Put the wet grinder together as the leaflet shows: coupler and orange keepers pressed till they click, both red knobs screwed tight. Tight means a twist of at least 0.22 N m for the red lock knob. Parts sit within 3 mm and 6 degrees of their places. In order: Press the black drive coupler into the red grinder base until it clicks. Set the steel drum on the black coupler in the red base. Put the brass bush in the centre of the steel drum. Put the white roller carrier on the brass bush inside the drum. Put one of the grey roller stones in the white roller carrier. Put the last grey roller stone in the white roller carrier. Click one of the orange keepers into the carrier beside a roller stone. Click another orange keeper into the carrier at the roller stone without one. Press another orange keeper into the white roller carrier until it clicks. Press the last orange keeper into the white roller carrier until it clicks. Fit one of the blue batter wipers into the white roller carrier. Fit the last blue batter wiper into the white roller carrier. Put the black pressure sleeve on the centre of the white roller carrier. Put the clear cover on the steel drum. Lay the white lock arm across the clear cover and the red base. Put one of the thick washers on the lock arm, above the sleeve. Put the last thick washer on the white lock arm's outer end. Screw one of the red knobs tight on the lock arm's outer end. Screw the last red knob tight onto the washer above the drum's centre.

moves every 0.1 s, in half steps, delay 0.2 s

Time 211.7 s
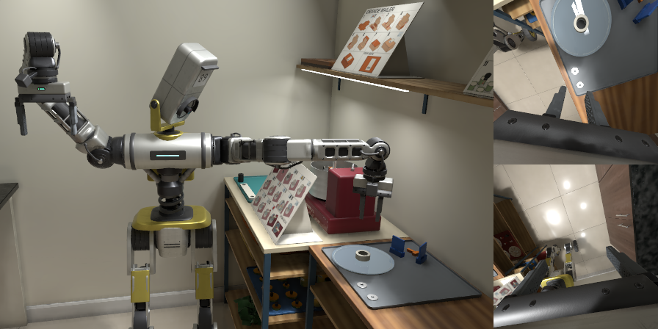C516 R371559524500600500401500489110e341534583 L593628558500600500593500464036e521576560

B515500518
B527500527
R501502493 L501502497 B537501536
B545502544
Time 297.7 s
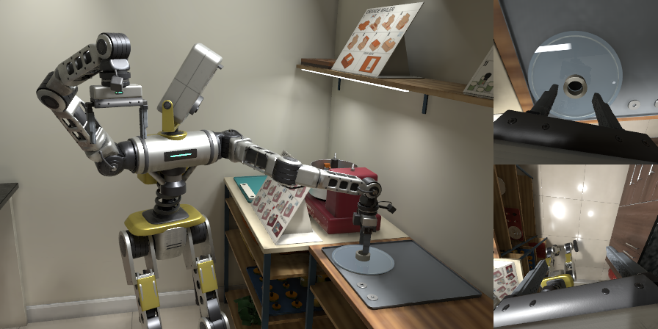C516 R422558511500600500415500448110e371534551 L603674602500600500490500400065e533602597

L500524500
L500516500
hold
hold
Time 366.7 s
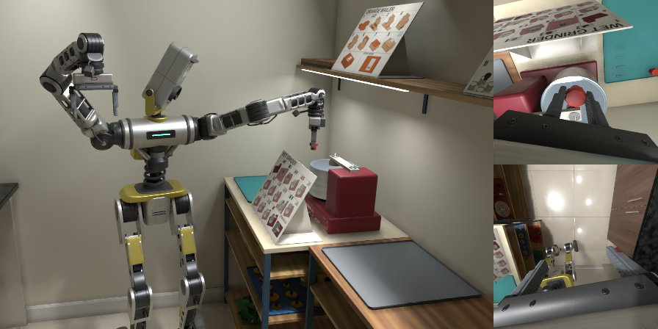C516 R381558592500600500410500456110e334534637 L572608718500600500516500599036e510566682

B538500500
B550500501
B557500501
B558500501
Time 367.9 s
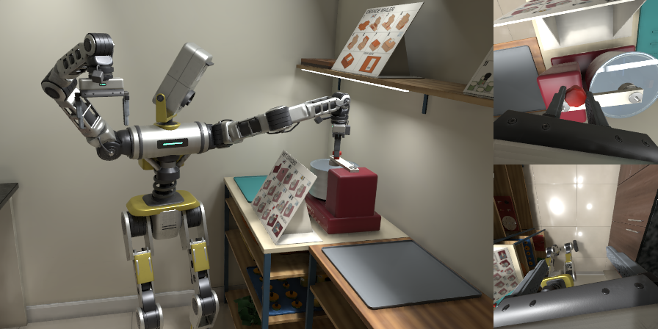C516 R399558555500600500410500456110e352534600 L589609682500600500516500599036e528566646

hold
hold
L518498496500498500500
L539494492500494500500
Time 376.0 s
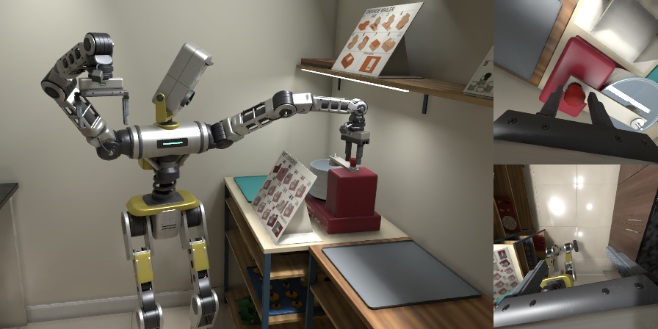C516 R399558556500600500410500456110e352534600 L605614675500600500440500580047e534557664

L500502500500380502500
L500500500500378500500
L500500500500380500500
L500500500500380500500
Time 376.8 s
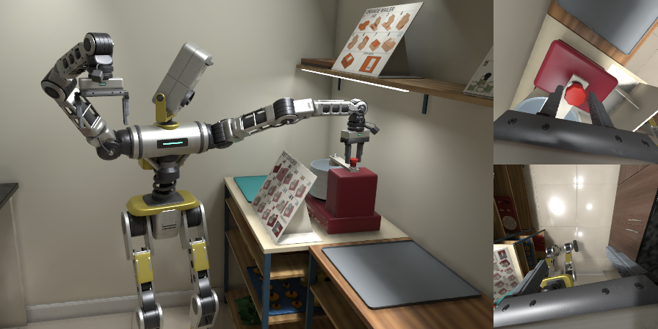C516 R399558556500600500410500456110e351534600 L605614675500600499428500431047e535563659

L500500500500378500500
L500500500500378500500
L500500500500380500500
L500500500500380502500
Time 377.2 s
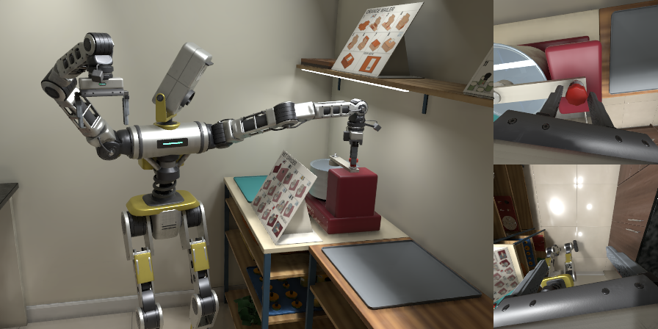C516 R399558556500600500410500456110e351534600 L605614675500600499509499400047e535565658

L500500500500378502500
L500500500500378500500
L500500500500378500500
L500500500500378502500
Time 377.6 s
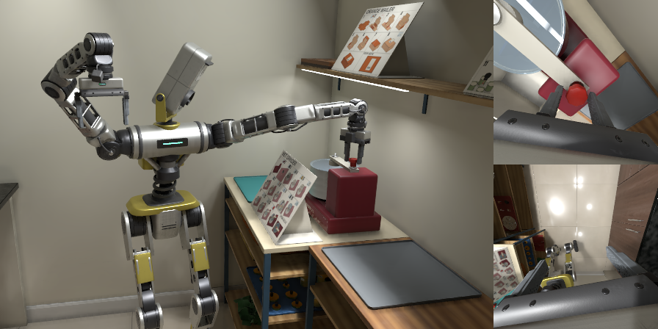C516 R399558556500600500410500456110e351534600 L605614675500600499583500444047e536568657

L500502500500378502500
L500502500500378502500
L500500500500378500500
L500500500500380500500
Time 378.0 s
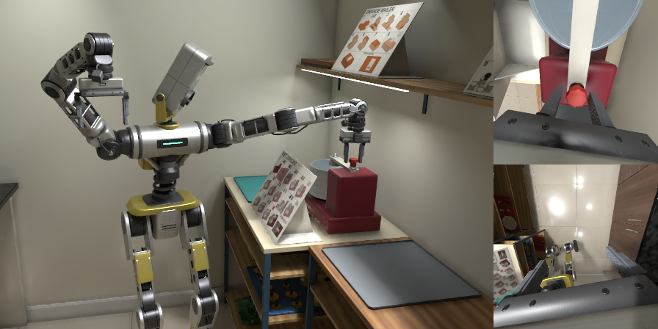C516 R399558556500600500410500456110e351534600 L605614675500600499595500530047e537570656

L500500500500392500500
L500500500500410502500
L500500500500444502500
hold
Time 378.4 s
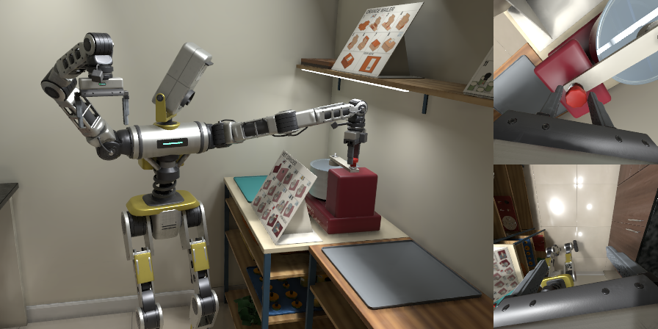C516 R399558555500600500410500456110e351534600 L605614675500600500543500590047e537572656

hold
hold
L500500500500500500460
L500500500500500500460
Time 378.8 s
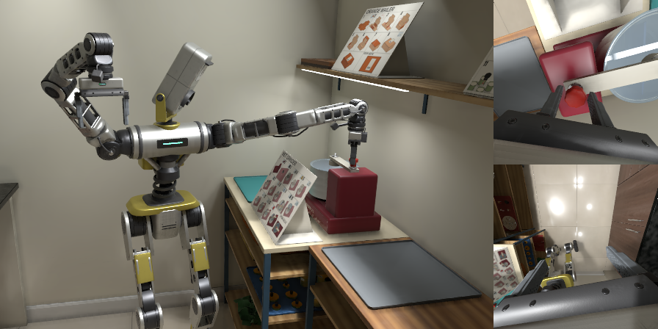C516 R399558556500600500410500456110e351534600 L605614675499600500527500596047e537572656

L500500500500500500490
L500500500500500500490
L500500500500500500490
hold
L500500500500512500500
L500500500500542498500
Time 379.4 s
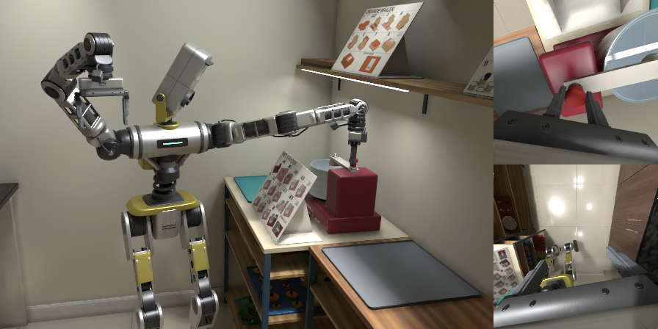C516 R399558556500600500410500456110e351534600 L605614675499600500527501596036e537572656

L500500500500574498500
L500500500500600500500
L500500498500614500500
L500500498500620500500
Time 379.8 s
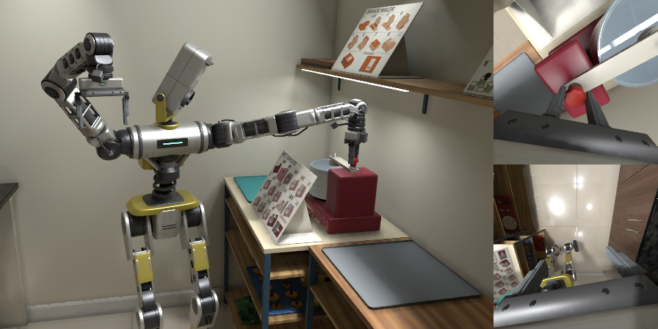C516 R399558556500600500410500456110e352534600 L605614675500600500569501573036e537571656

L498500498500622500500e496484502
L498500498498622498500
L498500496498622498500
L496500496500622498500
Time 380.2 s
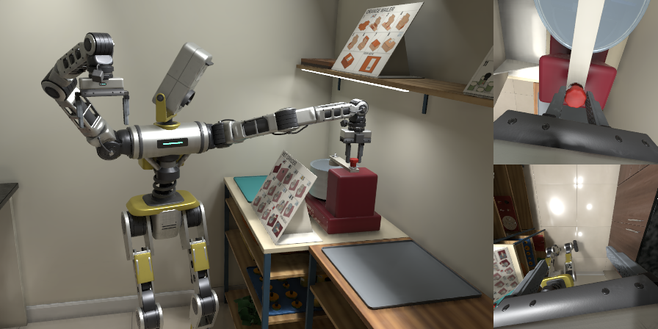C516 R399558556500600500410500456110e352534600 L606614675500600500600500493036e537568658

L496498496498622498500
L494498497498622500500
L494498497498622500500
L492498499498622500500
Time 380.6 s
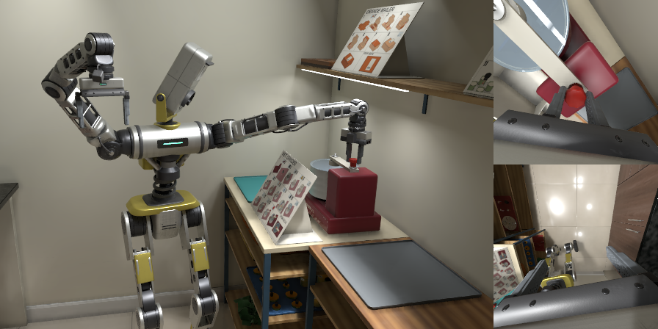C516 R399558556500600500410500456110e351534600 L606614675500600500557500418036e536567658

L492498499498622500500
L492498499498622502500
L492498501498622502500
L492498501498622502500
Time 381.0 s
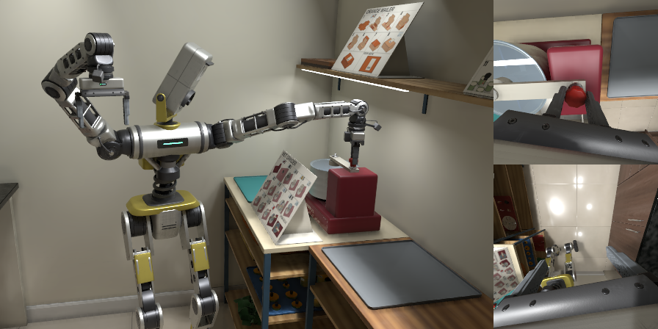C516 R399558555500600500410500456110e351534600 L606614675501600500471500404036e535564659

L492498503500620502500
L492498503500620502500
L492498505500622502500
L494498505500622502500
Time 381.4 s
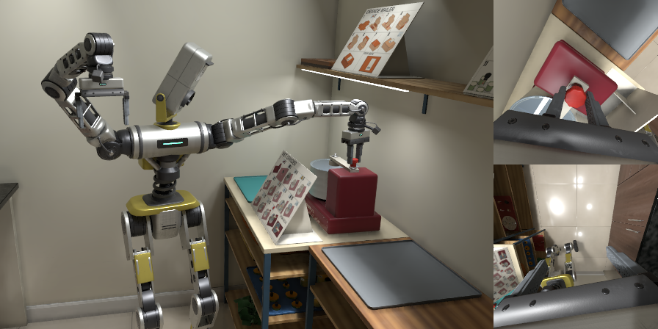C516 R399558555500600500410500456110e351534600 L606614674501600499407500462036e535562660

L494498505500620500500
L496498504500620500500
L496498504500616500500e498482518
L498498504500600500500
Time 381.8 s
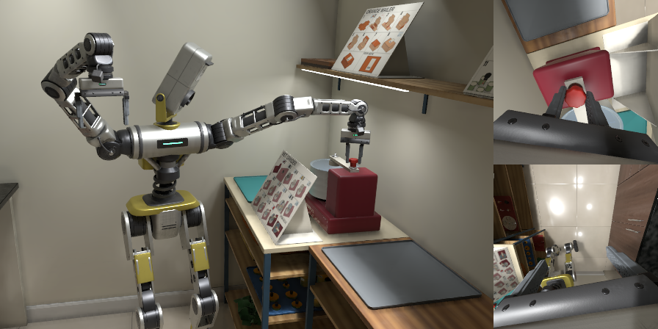C516 R399558555500600500410500456110e351534600 L606614674500600499412500548036e534559662

L498498504500572500500
L498498504500538500500
hold
hold
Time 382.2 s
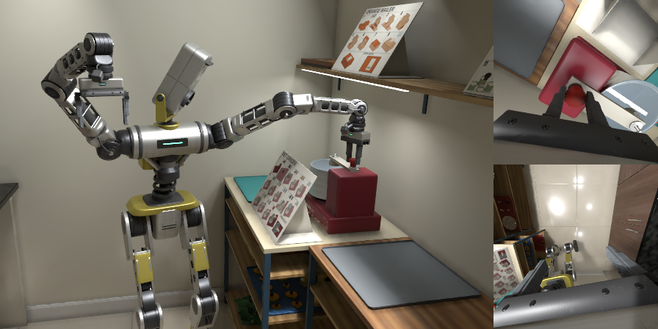C516 R399558555500600500410500456110e352534600 L605614674499600499450500587036e534557665

L500498502500498500511
hold
L500498502500496500500
L500500500500474500500
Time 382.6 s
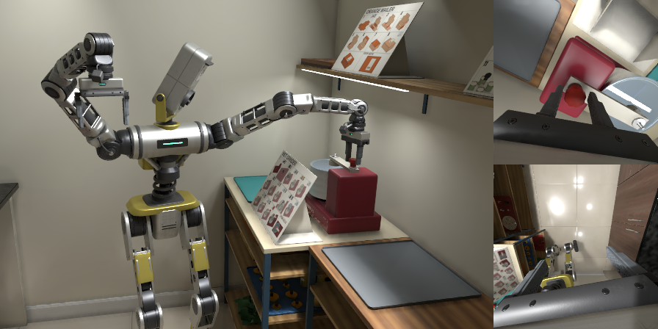C516 R399558556500600500410500456110e352534600 L605614675499600499450500587047e534557665

L500500500500442500500
L500500500500412500500
L500500500500390500500
L500502500500380500500
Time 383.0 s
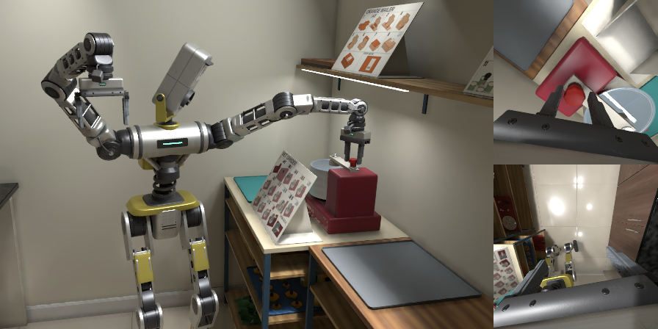C516 R399558556500600500410500456110e352534600 L605614675500600499421500562047e534558664

L500500500500378502500
L500500500500378502500
L500500500500380502500
L500500500500380500500
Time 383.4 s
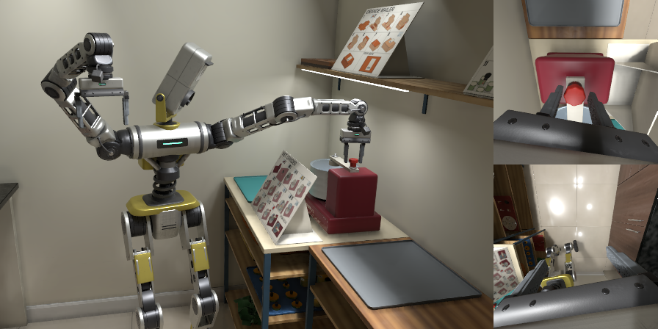C516 R399558556500600500410500456110e352534600 L605614675499600499402499478047e535561661

L500500500502378500500
L500500500502378500500
L500500500500378502500
L500500500500378500500
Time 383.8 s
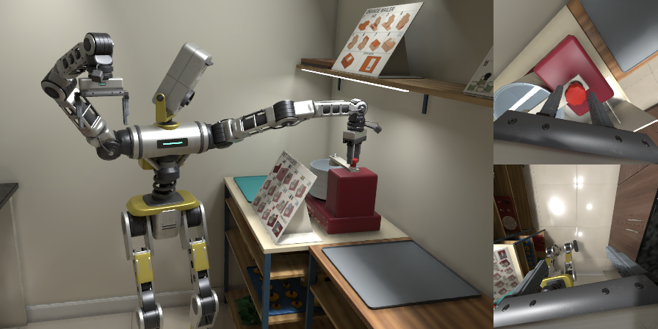C516 R399558555500600500410500456110e352534600 L605614675500600500456500410047e535564659

L500502500500378500500
L500500498500378500500
L500500500500378502500
L500500502500380502500
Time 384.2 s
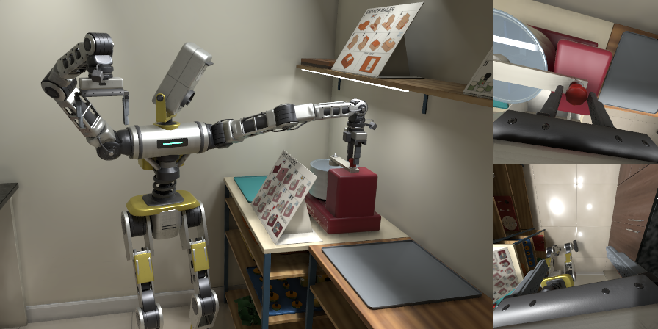C516 R399558555500600500410500456110e352534600 L605614675500600500542500409047e536567657

L500500502500380500500
L500500500500378500500
L500500498500378500500
L500500500500378502500
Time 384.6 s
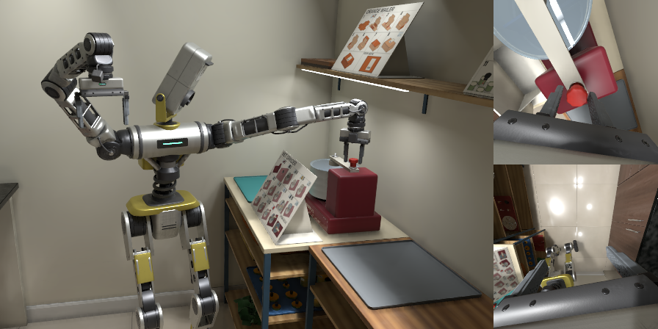C516 R399558556500600500410500456110e352534600 L605614675500600499597500476047e536569657

L500500500500378502500
L500500502500378500500
L500500500500380500500
L500500498500392500500
